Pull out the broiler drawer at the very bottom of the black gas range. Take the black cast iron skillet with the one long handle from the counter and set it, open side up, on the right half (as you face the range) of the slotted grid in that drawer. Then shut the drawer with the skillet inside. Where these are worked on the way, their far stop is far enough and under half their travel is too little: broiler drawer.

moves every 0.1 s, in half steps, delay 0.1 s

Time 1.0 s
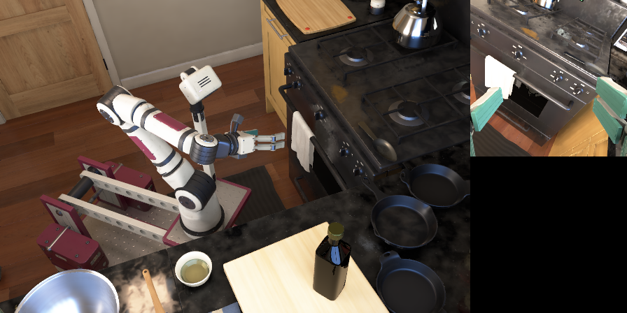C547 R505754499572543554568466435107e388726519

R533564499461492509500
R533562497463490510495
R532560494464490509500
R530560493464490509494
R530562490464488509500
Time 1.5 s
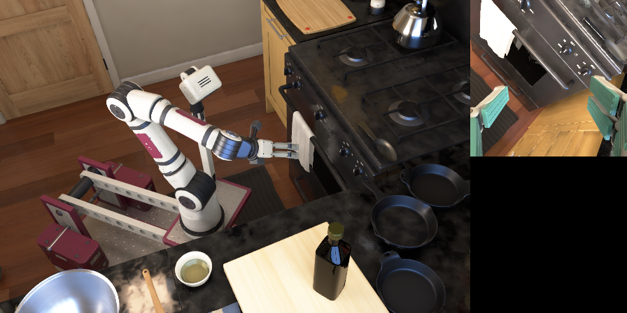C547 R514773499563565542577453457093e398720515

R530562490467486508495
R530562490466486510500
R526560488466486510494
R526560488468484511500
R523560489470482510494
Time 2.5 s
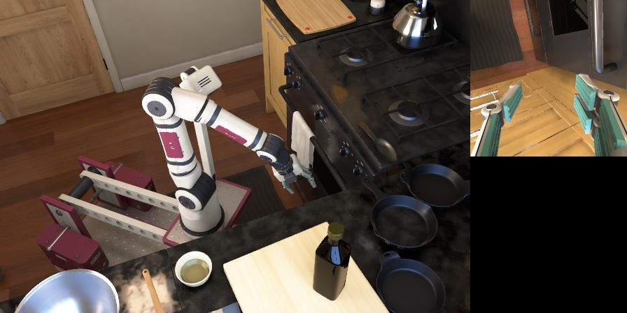C547 R529809493537592512591461516062e428711505

R519554500477472511494
R520554503478470510500
R519552507479470508494
R520550510480468506500
R517548510483468504495
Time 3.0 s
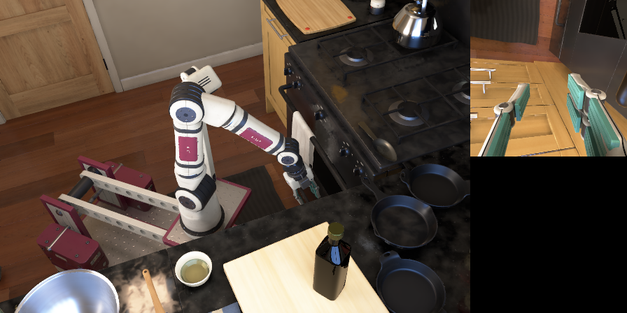C547 R535825494526597500585477548047e448710497

R518548513483466504500
R516546517483466504495
R515544518485466505500
R512544519486466503495
R510544522486464503500
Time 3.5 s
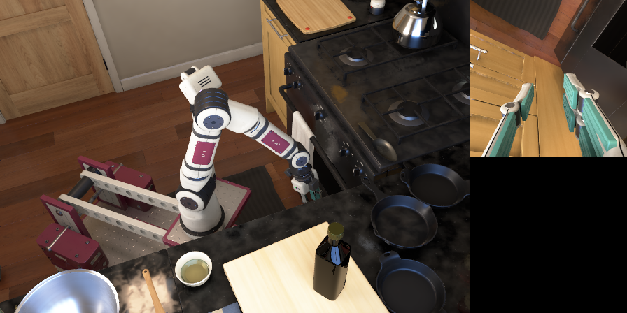C547 R540839498522597494565490576034e465714492

R506544525486464503500
R507544528486464503500
R504542528486466503500
R503540530487466502500
R500538535489464503500
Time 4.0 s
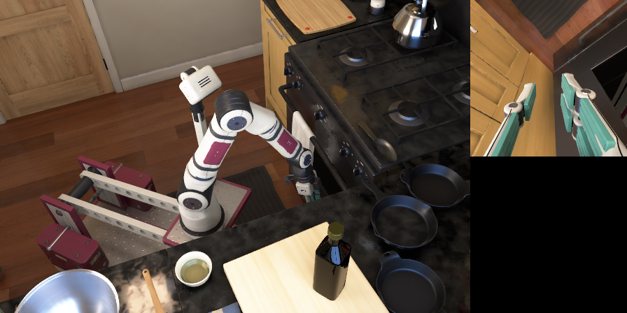C547 R542853506522597488532504595032e482720496

R498536538489464503500
R497536540490464501500
R493536545490462501500
R491536549489464503500
R490534555490464501500
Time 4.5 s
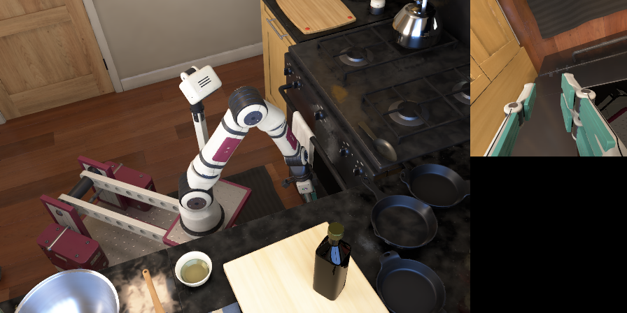C547 R541864518524596486497515599032e491726508

R487534555490462501500
R483534555490462501500
R482534557492464502500
R478536559492464502500
R476536558493464500500
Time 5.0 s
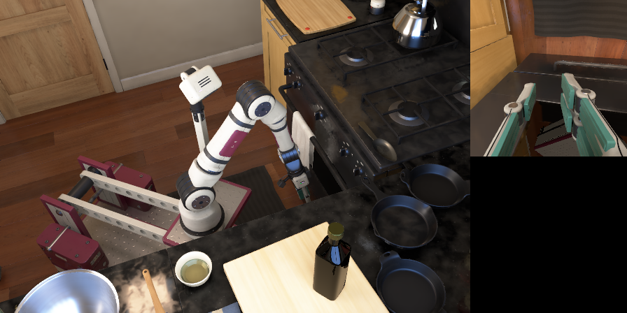C547 R537875533527595487463523590032e496733524

R476538558491462499500
R477540556491462499500
R476542558491462499500
R476542558492464498500
R475542560493464496500
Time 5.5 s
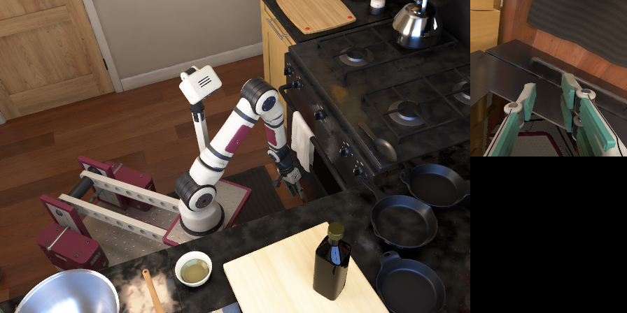C547 R532886547531594489437529572032e498741536

R476546563494462494500
R480546563495462492500
R483544562497464493500
R485536552499470494500
R490528539500478493500
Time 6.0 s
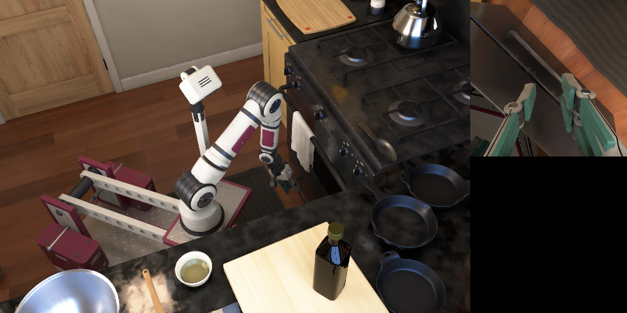C547 R526901565539592497417537542032e503757550

R494514522500488496500
R496504510
Re497500505
hold
hold
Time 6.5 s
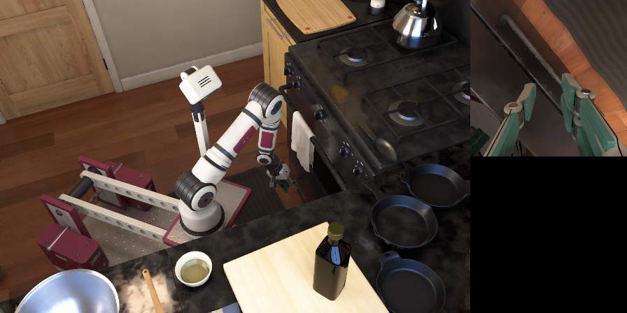C547 R526903568541591499416538538032e503760553

hold
hold
R498494499
R498492499
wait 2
R498496499
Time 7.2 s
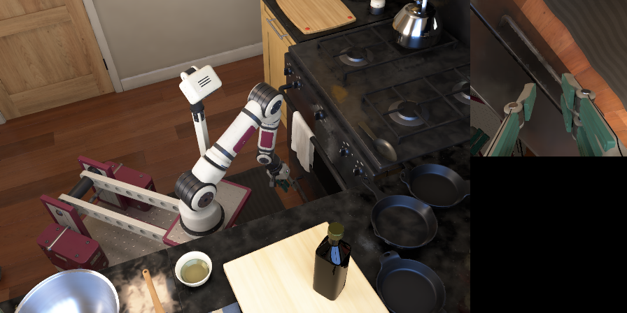C547 R525903568541591499416538538032e503759552

hold
R497496501498498499500
R497502505498494496500
R495508511496488495500
R495518520494482494500
R492524528492476490500
R492534533491470488500
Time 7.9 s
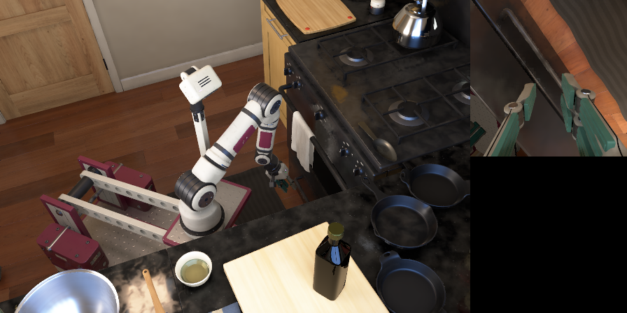C547 R525906572544590500414543527032e502765558

R494538536491466485500
R498542538491466485500e485560547
R501546540493468484500e483564546
R506556544494468482500e488576542
R513562543496468483500e492584535
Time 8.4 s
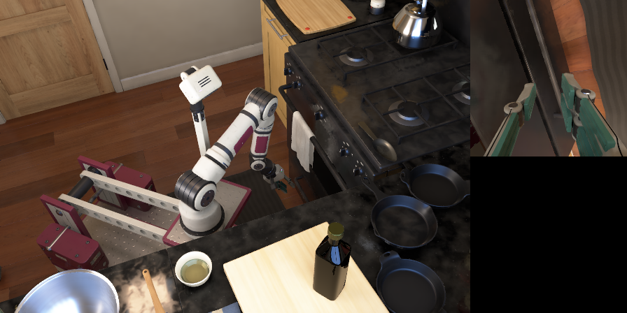C547 R524917581554584507416554499032e499778568

R527574545497472486500e497592528
R538578542498476487500e504594517
R547580534501484491500e507594507
R550576529500490496500
R549562520
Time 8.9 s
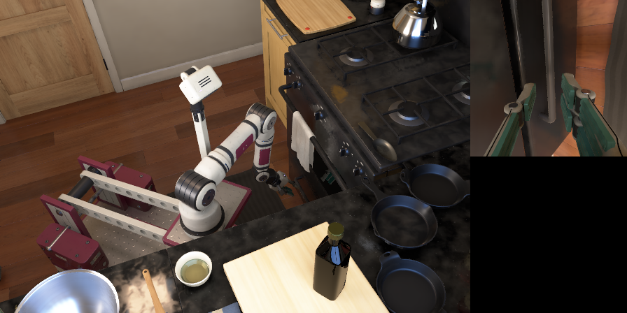C547 R533939593561577518426563478032e498803575

R541548513501498498500
R531534510
R524526507
R514510504
R504500500
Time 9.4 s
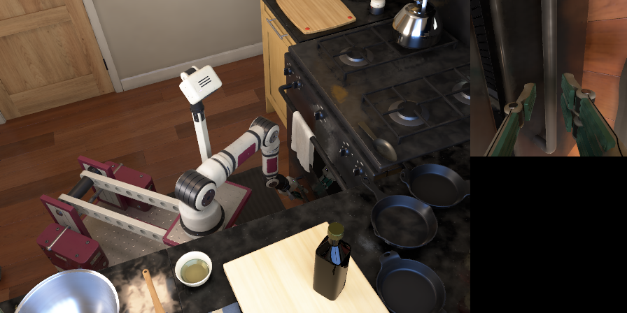C547 R543952597561576520427564476032e500817573

hold
R500496500500500500468
hold
hold
hold
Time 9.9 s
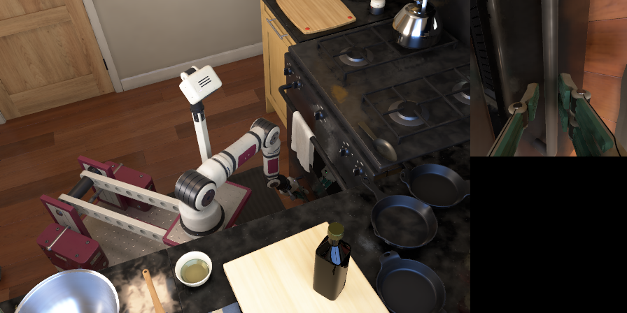C547 R543954597561577520427564475016e501818572

hold
hold
R489492495
R470492491
R442492481
R416492472e481492516
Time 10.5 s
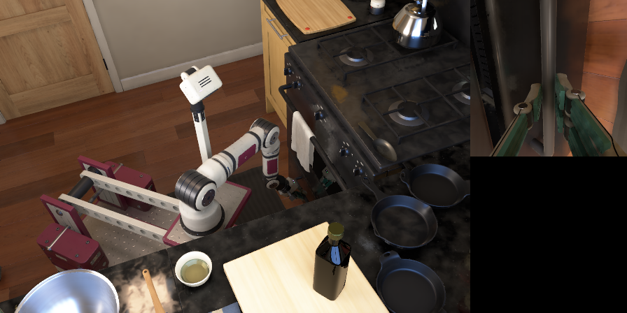C547 R540954596562576520428565474016e499818573

R401492467e477492519
R398492468e474500519
R393494465e471504520
R391494464e470512519
R389494463e467514520
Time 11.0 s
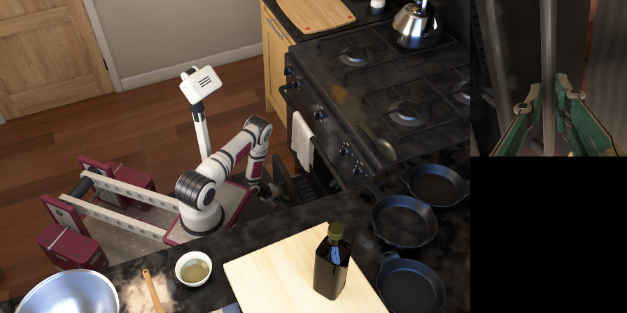C547 R518953588562576520428565475016e493819578

R389494463e461518521
R389494463e457524521
R393496465e462526516
R403496466e477528507
R415496471e493534496
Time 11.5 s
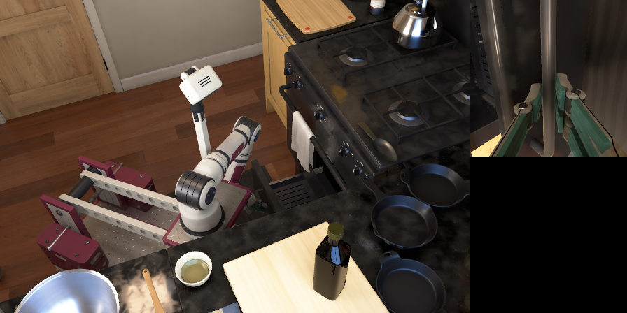C547 R488953579562576520429565475015e480826584

R435496476e501526494
R454496483e508522491
R476496490e512512491
R489496495502502504516e510502495
Re508502495
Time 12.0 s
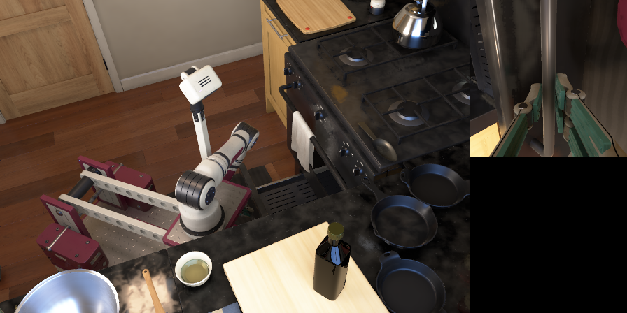C547 R476953575562576520428565475015e480832583

hold
hold
hold
hold
R489482495
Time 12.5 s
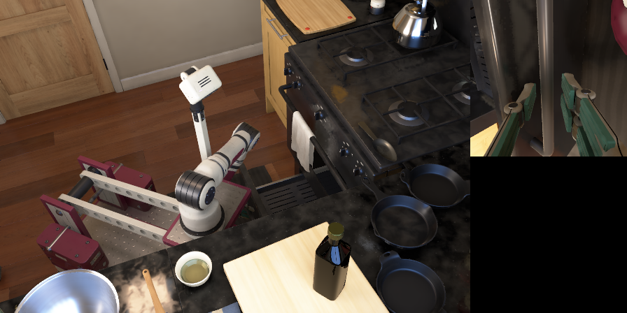C547 R475953574561577520427564476032e481832582

R479466492498502499500
R473450490497506498500
R477436491496510500500
R499428494490518501500
R524424496486526501500
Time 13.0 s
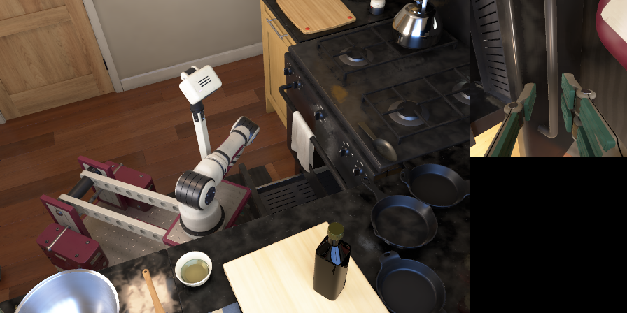C547 R470942572562577515426563478032e481825584

R544418494484528500500
R554414489485526502500
R562412484488524504500
R563412478490520505500
R562414475490516505500
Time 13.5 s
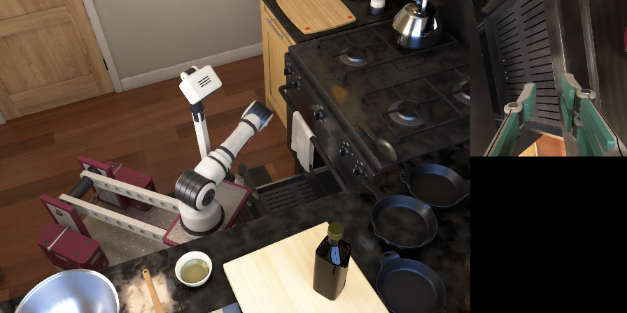C547 R484919570560579490420559489032e495800577

R563412473492514505500
R561414469493512503500
R559414466493510503500
R558414463495510504500
R559414461496510502500
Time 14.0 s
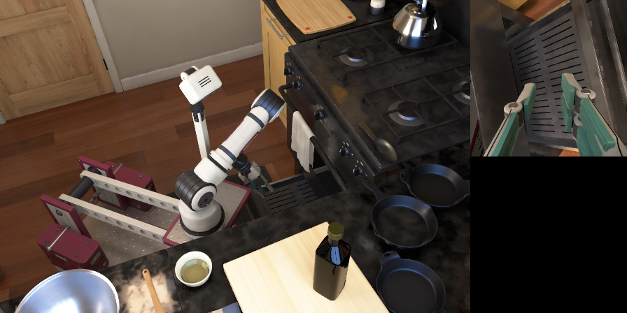C547 R502894560554581477416554495032e506766554

R556414462496508502500
R556414459496508502500
R553412455497508501500
R551414456497508501500
R548414457497506501500
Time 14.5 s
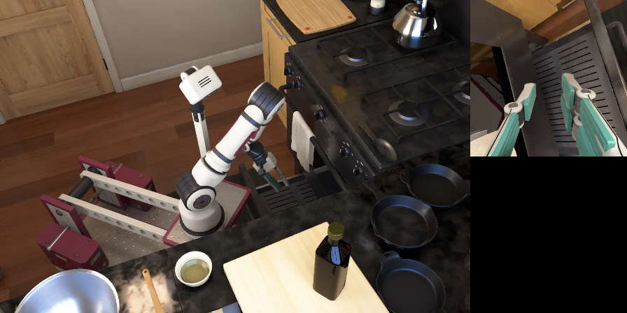C547 R517871549549582471414552500032e502741530

R547414454497506501500
R544414452497508501500
R544412452497508501500
R541412452499506502500
R541410448500508500500
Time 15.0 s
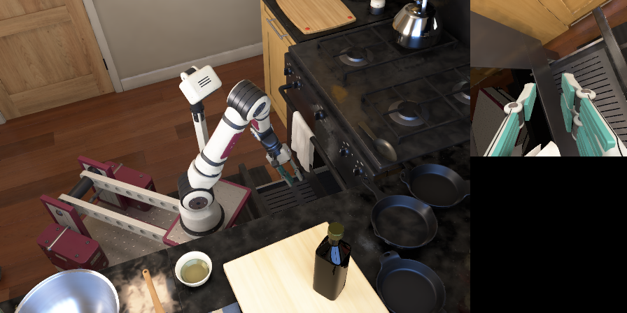C547 R529850537546582467414550505032e489726514

R537412448498508499500
R534412448498506499500
R534408448498506499500
R532406447498506499500
R528410447500506500500
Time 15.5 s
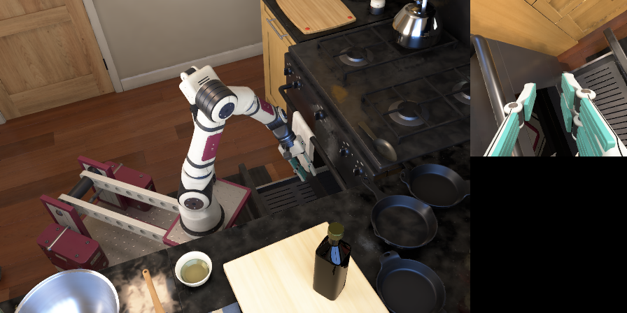C547 R539826523544582464414550510032e467715502

R526410446500506500500
R526410443500506500500
R525412445500506500497
R525408440500506500500
R522410441500506500500
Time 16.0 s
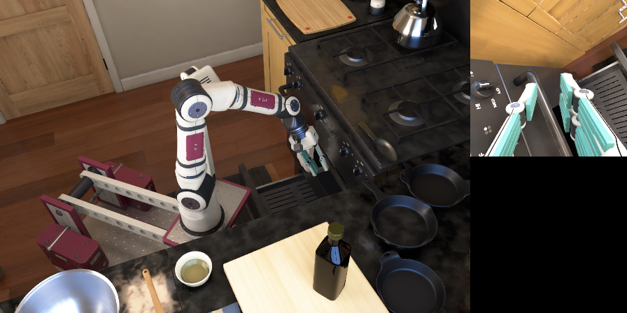C547 R547802508541583463414549516029e450711500

R520412437500506500500
R518414436500506500500
R517416433502506501500
R518418432502504501500
R520420425503504502500
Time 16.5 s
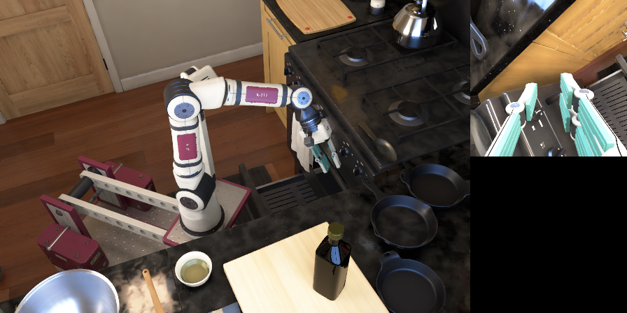C547 R553779490538584462415548521029e443710500

R518426424503504502500
R519430420503504502500
R519434415503504502500
R519440411505504503500
R520448407505502503497
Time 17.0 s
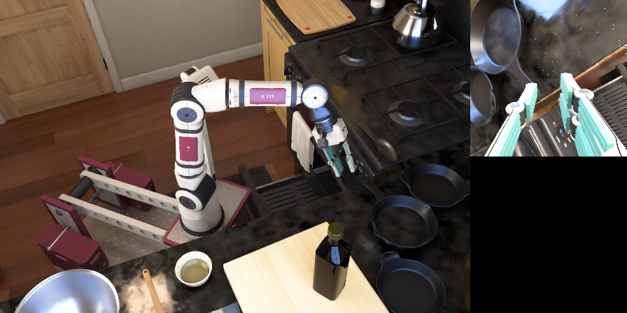C547 R559760468534587464414544526029e448710496

R520464409505500503500
R522478415503502502500
R517490433
R511498455
R506498478
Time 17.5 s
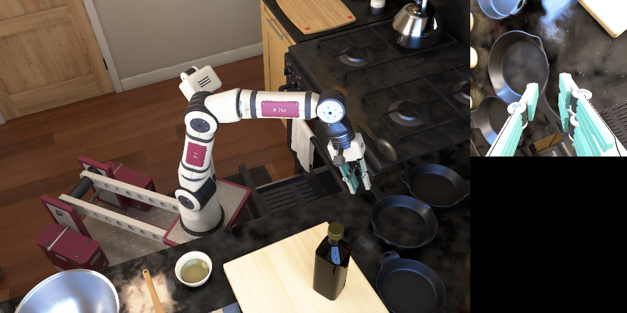C547 R564754446531589467414541529026e459713488

R501498494
hold
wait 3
R496496502
hold
hold
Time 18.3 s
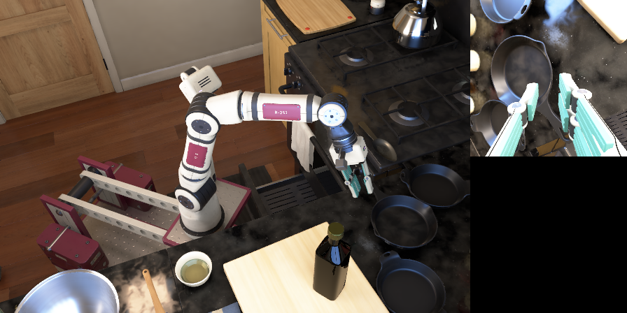C547 R565754444532589467414541529026e460713487

hold
R500510496
R505528491
R513546487
R519558484
